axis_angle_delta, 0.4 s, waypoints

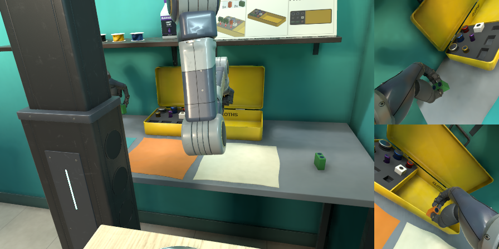R 402 -209 107, 7 -1 -100, 100 3 6, 14, tips 15 33 124, 23 62 125, 6 62 125, -10 43 56, -22 42 50. L 476 239 101, 4 -2 -100, -88 48 -4, 14, tips 15 -31 125, 24 -59 126, 6 -61 125, -10 -43 56, -22 -41 51. Base. Camera -551 -370 480, 88 27 -39, 26 -96 -6

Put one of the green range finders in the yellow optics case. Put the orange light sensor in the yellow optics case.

right position: 2.1 13.0 -0.3; rotation: 0.11 -0.14 0.98 3.8; gripper: 0.0; thumb: 0.1 1.5 -0.5; index: 0.0 -0.7 -0.2; middle: 0.0 -0.7 -0.3; ring: 0.0 0.0 0.0; little: 0.0 0.0 0.0
left position: -2.6 -2.4 0.5; rotation: -0.75 0.64 -0.17 0.1; gripper: 0.0; thumb: 0.3 -1.9 -0.6; index: -0.2 1.1 -0.4; middle: 0.0 0.7 -0.3; ring: 0.0 0.0 0.0; little: 0.0 0.0 0.0
base: 0.0 0.0 0.0
